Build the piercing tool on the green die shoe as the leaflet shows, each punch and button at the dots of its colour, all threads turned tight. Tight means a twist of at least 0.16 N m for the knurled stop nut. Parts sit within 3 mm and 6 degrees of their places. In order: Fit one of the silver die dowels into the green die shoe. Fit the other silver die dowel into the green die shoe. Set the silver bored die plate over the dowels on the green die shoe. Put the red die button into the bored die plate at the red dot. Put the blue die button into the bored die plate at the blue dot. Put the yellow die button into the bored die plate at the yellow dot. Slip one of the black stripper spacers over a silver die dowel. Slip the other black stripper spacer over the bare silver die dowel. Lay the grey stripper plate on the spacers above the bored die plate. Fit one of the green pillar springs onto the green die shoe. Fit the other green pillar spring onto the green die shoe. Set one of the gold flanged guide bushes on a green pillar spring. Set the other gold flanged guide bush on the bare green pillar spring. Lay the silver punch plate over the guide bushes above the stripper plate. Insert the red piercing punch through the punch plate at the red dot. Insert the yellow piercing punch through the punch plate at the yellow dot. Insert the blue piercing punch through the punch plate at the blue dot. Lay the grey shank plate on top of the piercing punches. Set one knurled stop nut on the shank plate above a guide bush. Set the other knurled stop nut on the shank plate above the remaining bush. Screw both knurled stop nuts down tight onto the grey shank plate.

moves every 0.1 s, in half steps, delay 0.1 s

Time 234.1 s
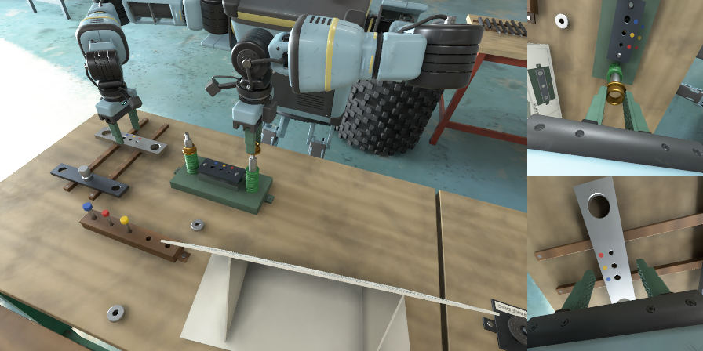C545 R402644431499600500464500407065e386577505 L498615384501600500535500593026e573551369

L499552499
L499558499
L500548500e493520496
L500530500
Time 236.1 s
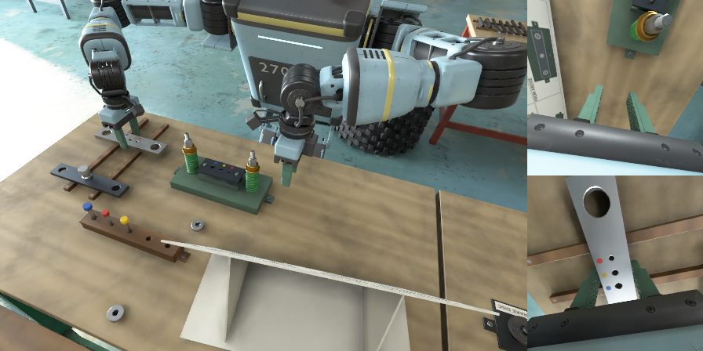C545 R402650432499600500464500407048e386578505 L523623366500600500535500593038e602556368

R530462493 L590498437e579510519
R556442482500500500500 L590498439e574510522
R582426476 L583500444e563510522
R597426475e496482435 L559512460e540512514
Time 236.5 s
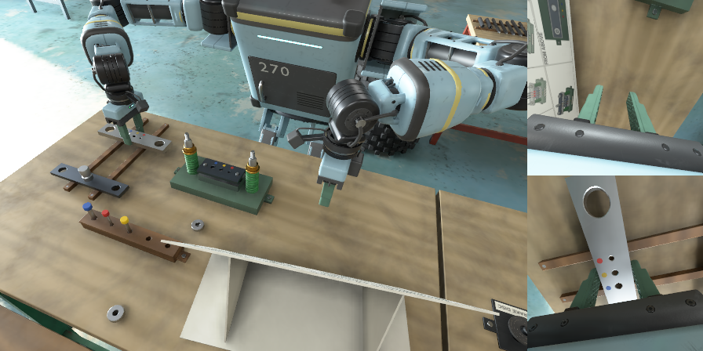C545 R410642429499600501464500407048e385577499 L542622352500600500535499593038e618559373

R599428473e499476424 L532518478
R599430473e504476412 L513514490
R599432476e510476407
R600430475e517466402
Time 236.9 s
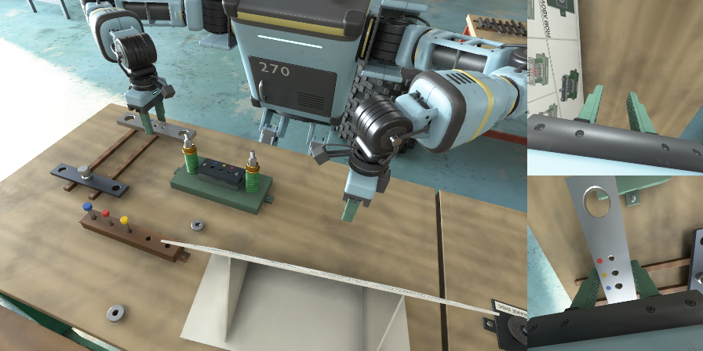C545 R434626423499600501464500407048e386572481 L548625348501600501536499593038e621561373

R600430472e525456399
R599434465e538454392
R594442455e548460390
R591452438e556470390
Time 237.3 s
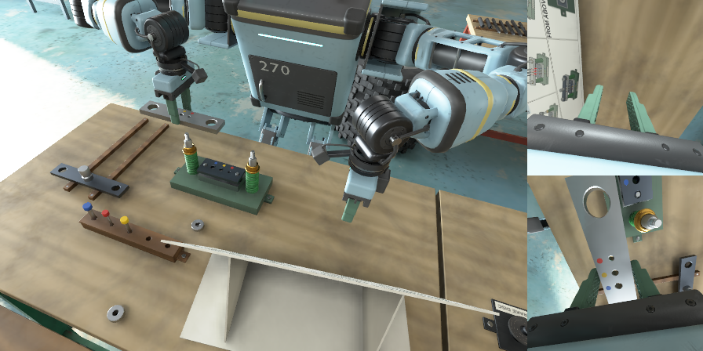C545 R453615416498600500464500407048e393563458 L548625348501600500535499593038e621560373

R585462421e566472394
R575476411e571480404
R562486410500500500500e567484420
R544500432e552498444
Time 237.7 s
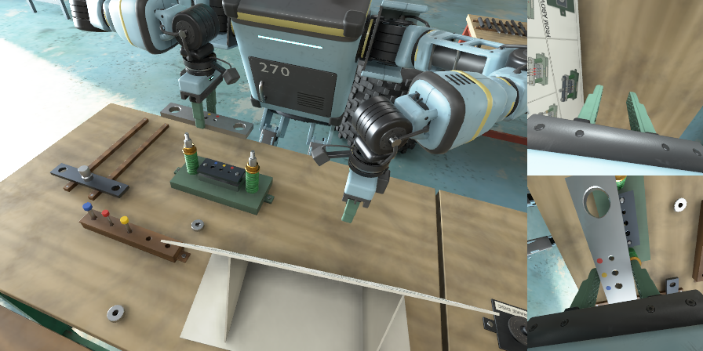C545 R470609399498600501464500407048e408559437 L548625348501600500535499593038e621561373

R526512459e526508470
R508510483e511504489
Re501500499
hold
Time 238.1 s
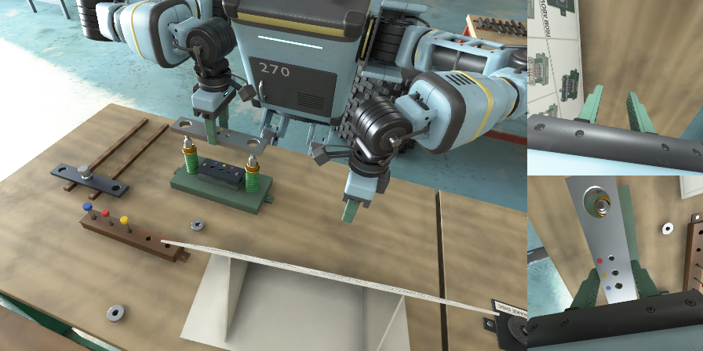C545 R475611391498600500464500407048e412560433 L548625348501600500536500593038e621560373

hold
R500496500
R501500501
R501508501499498499500
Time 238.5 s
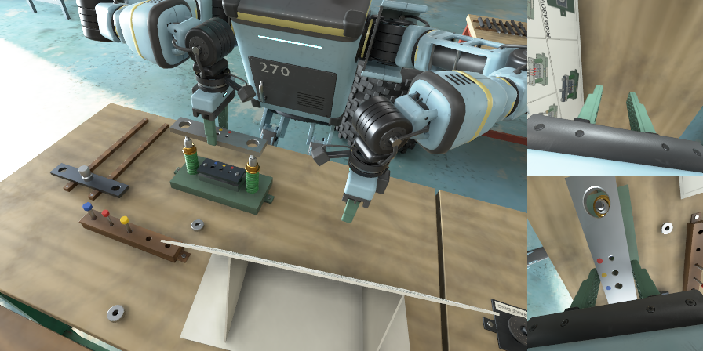C545 R475612391498600500464500407048e412561433 L548625348501600500536499593038e621560373

R500516500
R499528501500500500500
R500534503e499514499
R501532501e499514499
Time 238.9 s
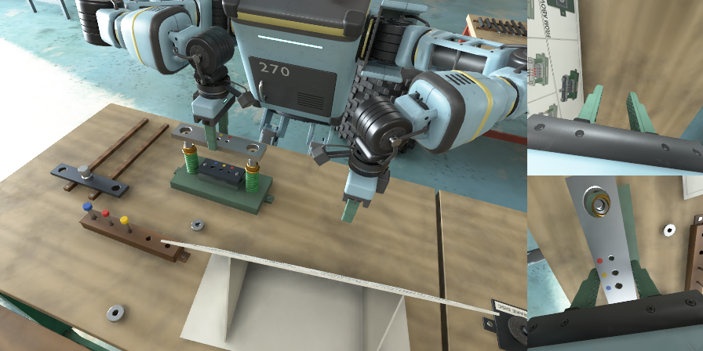C545 R475617391499600500464500407048e411564433 L548625348501600500535499593038e621560373

R501526501e499516499
R501520501e497512500
R500512500e500504500
R500512500e501504499
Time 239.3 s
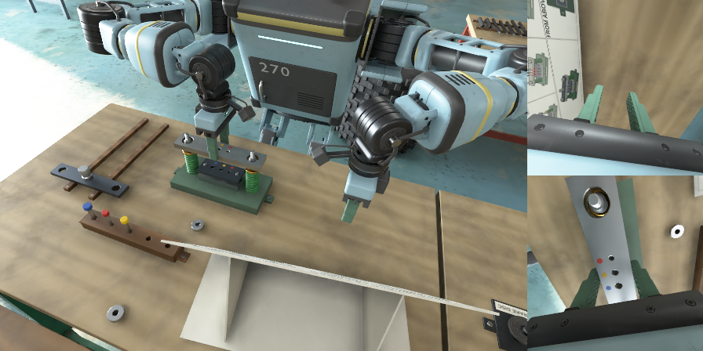C545 R475624391499600500464499407048e411567432 L548625348501600500535499593038e621560373

R501514501e501504499
R501508501
hold
hold
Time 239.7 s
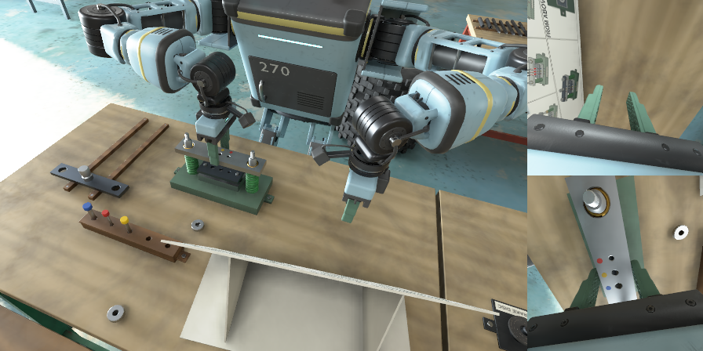C545 R475627391498600500464499407048e411568432 L548625348501600500535499593038e621560373

hold
R501502501500500500511
hold
hold
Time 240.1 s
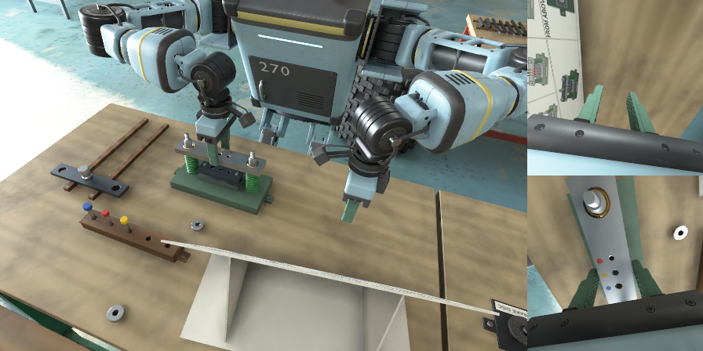C545 R475627391498600499464499407059e411569432 L548625348501600500535499593038e621560373

hold
R499496499
R499478499
R494456497
R471448481
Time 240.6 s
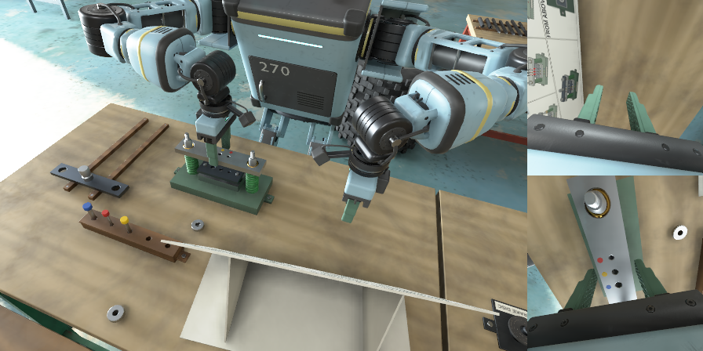C545 R475623391498600500464499407059e411566433 L548625348501600500535499593038e621560373

R444452463500500500471
R420472447
R409492439e483500517
R406506436e487502513
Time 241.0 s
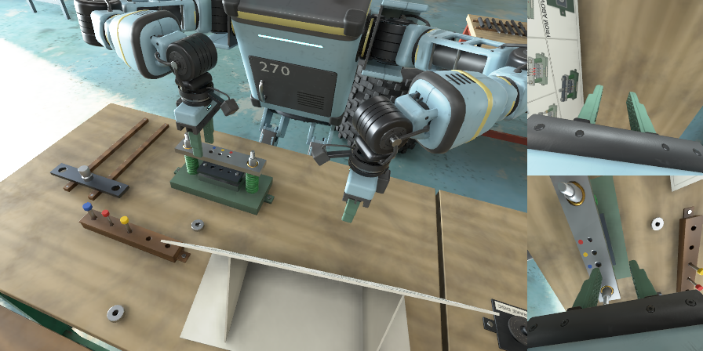C545 R462616383499600500464500407030e407565437 L548625348501600500536500593038e621560373

R404510435
R403516436
R404524438
R406530436
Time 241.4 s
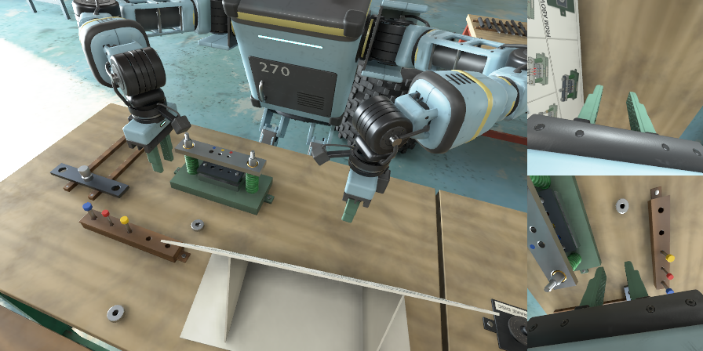C545 R441618369499600500464500407030e406567437 L548625348501600500535500593038e621560373

R410536438
R410538440e524516473
R417538445e531514468
R443536458
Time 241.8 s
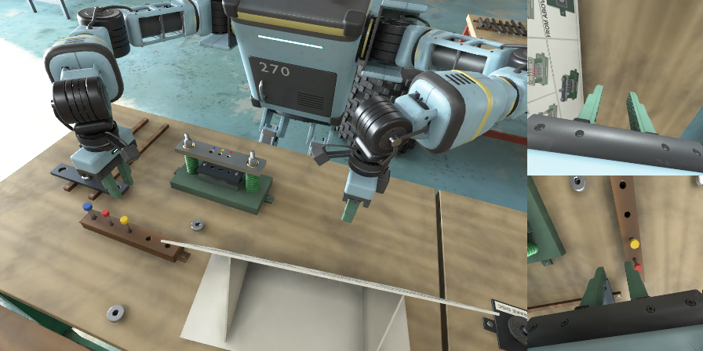C545 R421626357500600501464501407030e411571432 L548625348501600500535499593038e621560373

R469536478
R490524490
hold
hold
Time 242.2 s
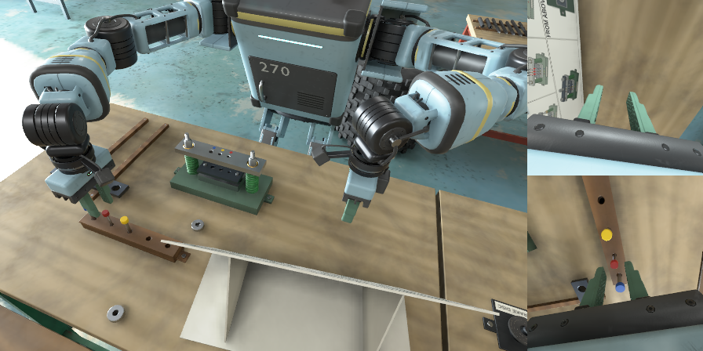C545 R415631353499600500464500407030e414574429 L548625348501600500535499593038e621560373

R500500500
R500502500
R500512503
R501522504
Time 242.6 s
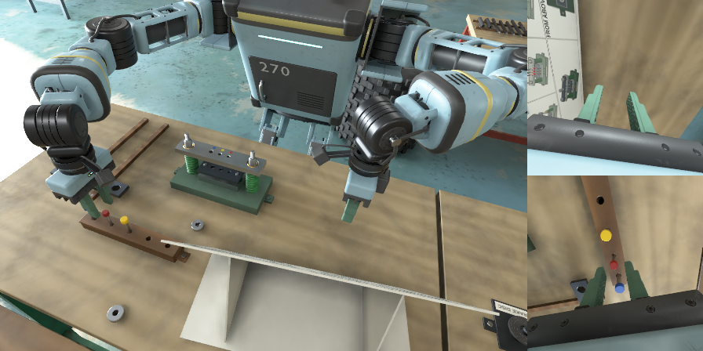C545 R415632353499600500464500407030e413575430 L548625348501600500535499593038e621560373

R501526504
R501522501
R500512500
hold
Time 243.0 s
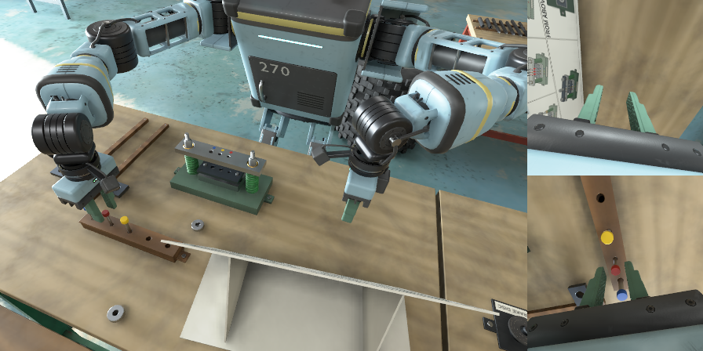C545 R415637353499600500464500407030e413577430 L548625348501600500535499593038e621560373

hold
R500500500500502500477
hold
hold
hold
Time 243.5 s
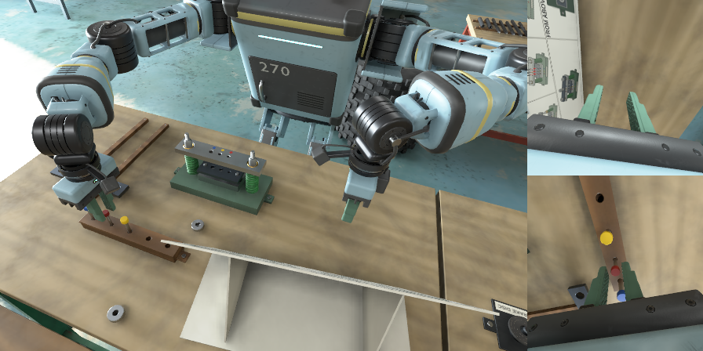C545 R415637353499600500464500407013e413577430 L548625348501600500535499593038e621560373

R500496500
R500478500
R500454500
R504426501
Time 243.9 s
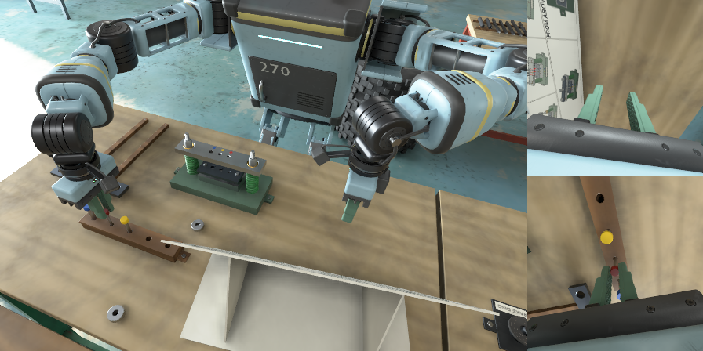C545 R415634353499600500464500407013e413575430 L548625348501600500535499593038e621560373

R514410508e496452504
R543420525e486454514
R573444543e479466522
R590460551
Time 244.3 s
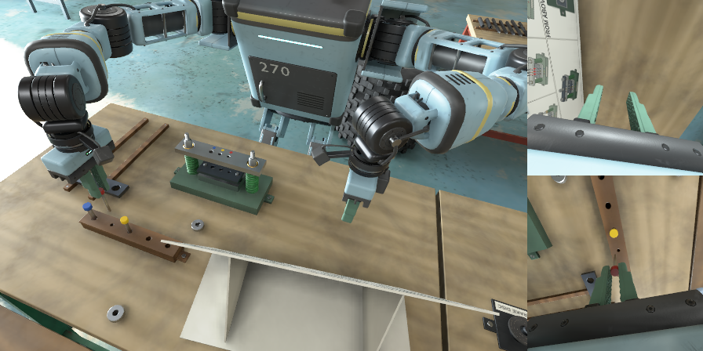C545 R424616358499600500464499407013e410566434 L548625348501600500535499593038e621560373

R595466554
R596472557
R597474555
R597476555e506482497
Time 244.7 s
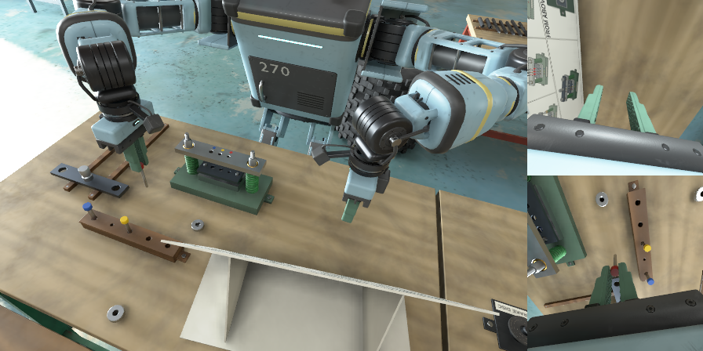C545 R444609369498600499464499407013e408563436 L548625348501600500535499593038e621560373

R598478557e511476494
R598482557
R597482555
R593490554
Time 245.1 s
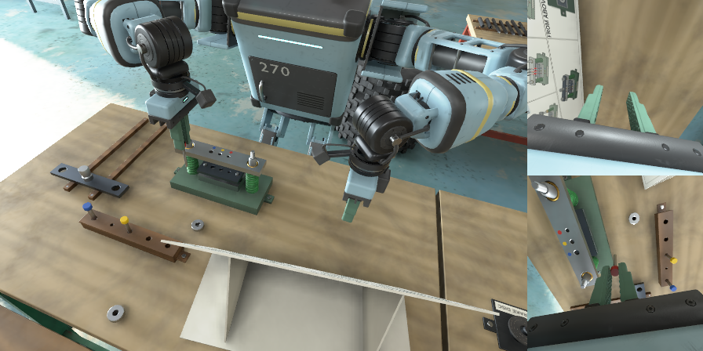C545 R463605380498600499464499407013e411559434 L548625348501600500535500593038e621560373

R588488550
R563502536e522492483
R537516522e514498488
R516514510e506504494
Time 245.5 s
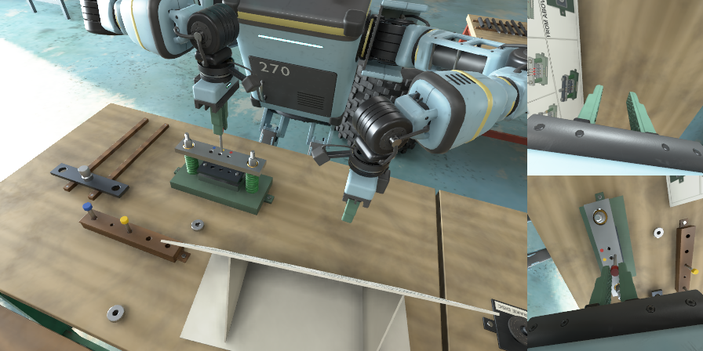C545 R480605389498600499464499407013e416557430 L549625348501600500535499593038e621560373

R503506503501500499500e501504499
hold
hold
R500502497
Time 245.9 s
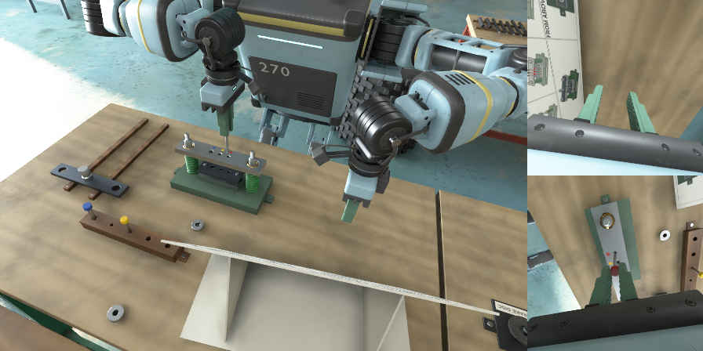C545 R480606389499600500464500407013e416557430 L548625348501600500536499593038e621560373

R501506499503500500500
R500510500
R500512500
R500514500
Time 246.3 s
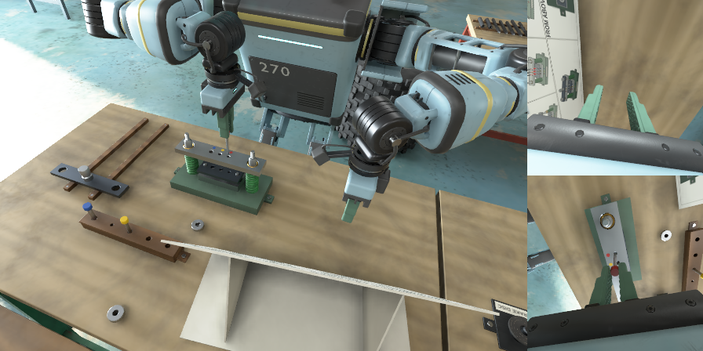C545 R480608389499600501464501407013e416558429 L548625348501600500535499593038e621560373

R500516500
R500528500
R500540500
R500546500
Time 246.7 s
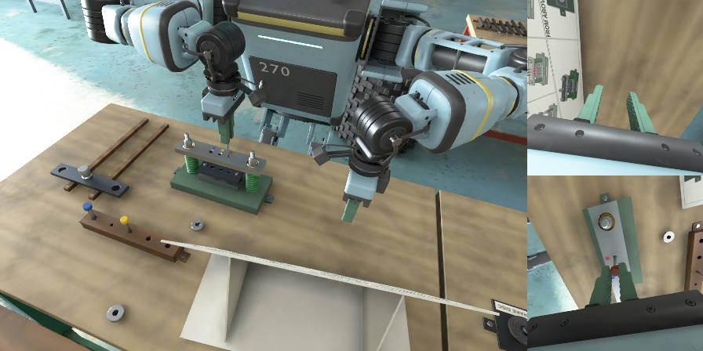C545 R480615389499600501464501407013e416562429 L548625348501600500535499593038e621560373

R501546501e494518500
R501536501
R500522500
R500518500
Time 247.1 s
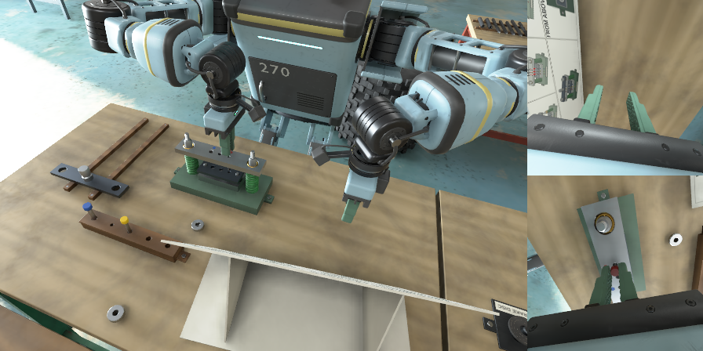C545 R480622389499600501464501407013e416565428 L548625348501600500536500593038e621561373

R500516500
R500510500
hold
hold
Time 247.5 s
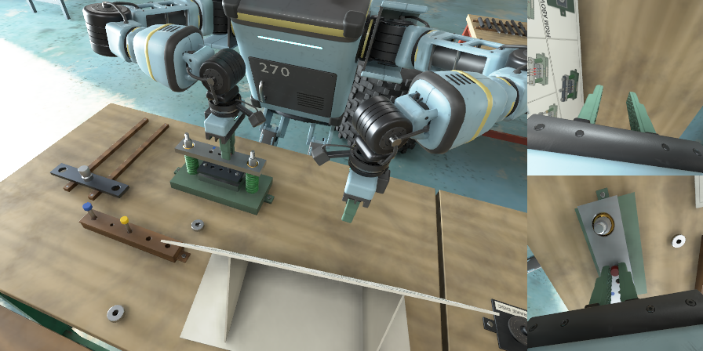C545 R480624389499600501463501407013e416566428 L548625348501600500535499593038e621561373

R500500500500500500512
hold
hold
hold
R500496500
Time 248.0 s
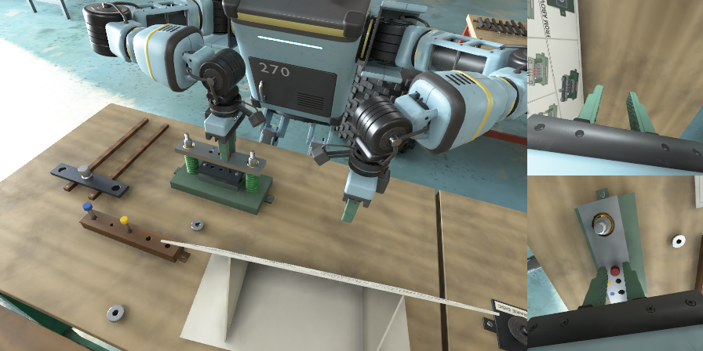C545 R480624389499600501464501407025e416566428 L548625348501600500535499593038e621561373

R494478494
R483458486500500500507
R453458462
R424472440e482486519
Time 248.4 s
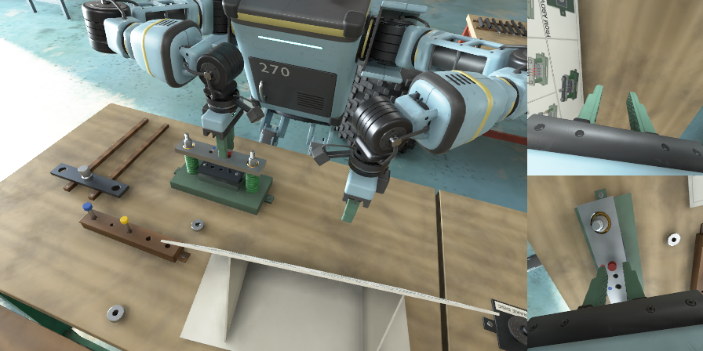C545 R476617385499600501464501407032e414564430 L549625348501600500535500593038e621561373

R408484428
R404492426497500500500
R404508426
R406516425
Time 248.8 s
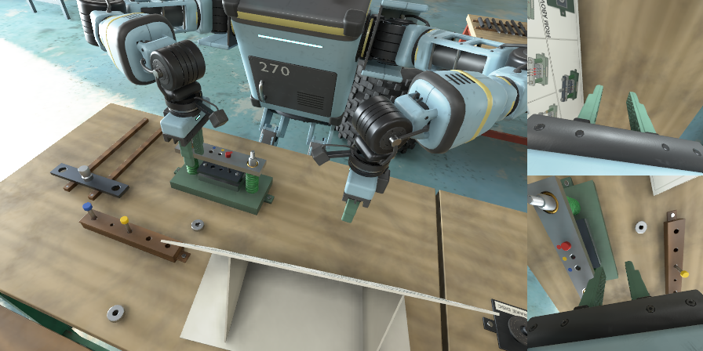C545 R458615372500600501464501407032e411564432 L548625348501600500535499593038e621560373

R407530426
R410542429e515518484
R411548430
R420548436
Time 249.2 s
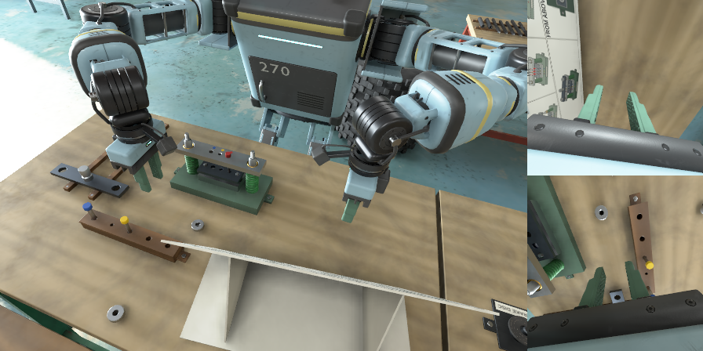C545 R437622357500600501464501407032e415569429 L548625348501600500535499593038e621560373

R444546454
R469542472
R487524487
hold
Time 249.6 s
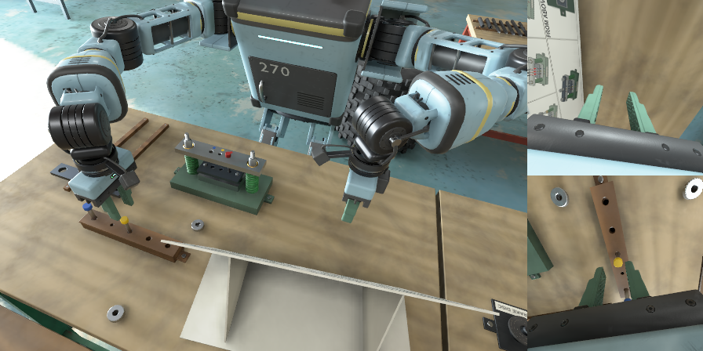C545 R426631349500600501464501407032e420574425 L548625348501600500535499593038e621560373

R500500500
hold
R500502500
R500512500
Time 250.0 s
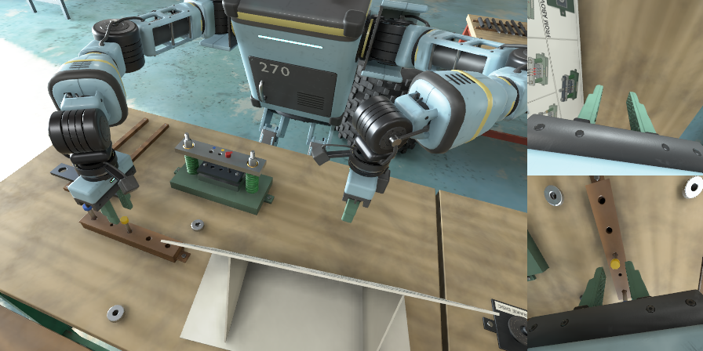C545 R426631349499600501464500407032e419574425 L548625348501600500535499593038e621560373

R500524500
R500528500
R500524500
R500514500
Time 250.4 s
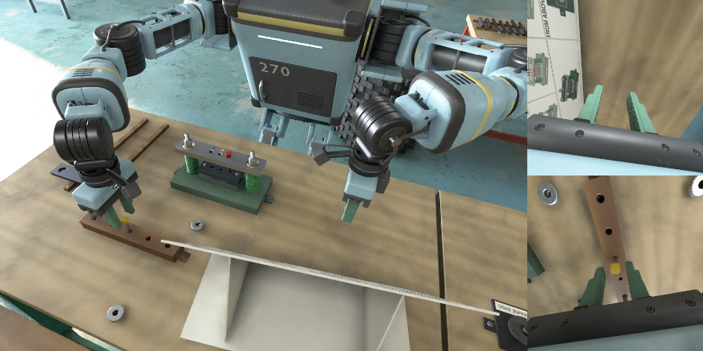C545 R426636349499600501464500407032e420577425 L548625348501600500535499593038e621560373

hold
hold
R501500501500500500476
hold
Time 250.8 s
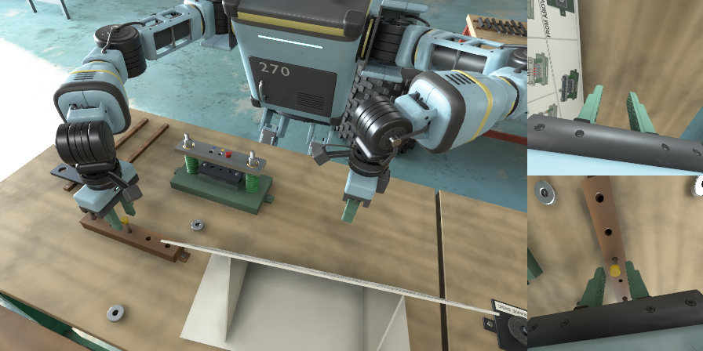C545 R426637349499600501464500407016e419577425 L548625348501600500535499593038e621560373

hold
hold
R500496500
R499478499
R500452500
